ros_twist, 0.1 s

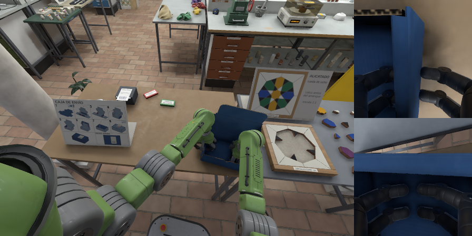R 531 -209 7, 21 -1 -98, -98 3 -21, 11, tips 18 -13 131, 18 13 130, -18 13 130, -18 -13 130. L 531 -45 21, -1 -16 -99, 5 99 -16, 11, tips 18 16 128, 18 -11 125, -18 -11 125, -18 16 129. Base. Camera 104 16 796, 60 14 -79, 22 -97 0

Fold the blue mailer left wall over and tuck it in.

right_twist: {linear: {x: 0.000, y: 0.000, z: 0.000}, angular: {x: 0.00, y: 0.00, z: 0.00}}
right_gripper: {position: 0.010}
right_thumb: {thumb_x: 0.000, thumb_y: 0.000, thumb_z: 0.000}
right_index: {index_x: 0.000, index_y: 0.000, index_z: 0.000}
right_middle: {middle_x: 0.000, middle_y: 0.000, middle_z: 0.000}
right_ring: {ring_x: 0.000, ring_y: 0.000, ring_z: 0.000}
left_twist: {linear: {x: -0.006, y: 0.012, z: 0.011}, angular: {x: 0.00, y: 0.00, z: 0.00}}
left_gripper: {position: 0.000}
left_thumb: {thumb_x: 0.000, thumb_y: -0.010, thumb_z: -0.013}
left_index: {index_x: 0.000, index_y: 0.000, index_z: 0.000}
left_middle: {middle_x: 0.000, middle_y: 0.000, middle_z: 0.000}
left_ring: {ring_x: 0.000, ring_y: 0.000, ring_z: 0.000}
cmd_vel: {linear: {x: 0.000, y: 0.000}, angular: {z: 0.00}}
